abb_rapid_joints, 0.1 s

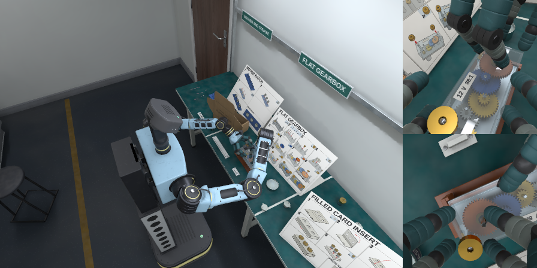R joints 72 14 -67 67 74 -102 -18, 532 -60 97, -12 5 -99, 40 92 0, 25, tips 19 -21 131, 19 21 131, -19 21 131, -19 -22 131. L joints 28 32 -37 103 68 -52 60, 535 23 88, 38 -76 -53, -90 -45 0, 75, tips 19 45 131, 19 -46 131, -19 -40 132, -19 39 132. Torso joints 661. Base. Camera -24 -658 1259, 24 60 -76, 91 -42 -4
T_ROB_R: MoveAbsJ [72.3,14.0,-66.7,67.3,73.7,-101.9,-17.6], vmax, fine, tool0;
T_ROB_R: g_MoveTo 25.3;
T_ROB_R: Set_thumb [18.5,-20.8,131.0];
T_ROB_R: Set_index [18.6,20.7,131.1];
T_ROB_R: Set_middle [-18.6,21.3,130.9];
T_ROB_R: Set_ring [-18.6,-21.9,131.2];
T_ROB_L: MoveAbsJ [28.4,31.6,-37.1,102.5,68.3,-52.3,60.1], vmax, fine, tool0;
T_ROB_L: g_MoveTo 75.0;
T_ROB_L: Set_thumb [19.0,45.4,131.5];
T_ROB_L: Set_index [18.6,-45.8,131.2];
T_ROB_L: Set_middle [-18.6,-39.7,131.5];
T_ROB_L: Set_ring [-18.6,39.5,131.8];
Set_torso [661.0];
Set_base [0.0,0.0,0.0];

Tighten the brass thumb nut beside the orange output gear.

T_ROB_R: MoveAbsJ [75.1,13.2,-71.0,65.5,74.6,-103.9,-53.5], vmax, fine, tool0;
T_ROB_R: g_MoveTo 25.2;
T_ROB_R: Set_thumb [18.5,-20.6,131.0];
T_ROB_R: Set_index [18.6,20.1,130.6];
T_ROB_R: Set_ring [-18.6,-21.5,131.3];
T_ROB_L: MoveAbsJ [28.0,31.7,-37.1,103.1,67.4,-51.9,61.1], vmax, fine, tool0;
T_ROB_L: g_MoveTo 74.9;
T_ROB_L: Set_thumb [19.0,45.6,131.4];
T_ROB_L: Set_index [18.6,-45.6,131.2];
T_ROB_L: Set_middle [-18.6,-25.1,130.5];
T_ROB_L: Set_ring [-18.6,25.6,130.8];
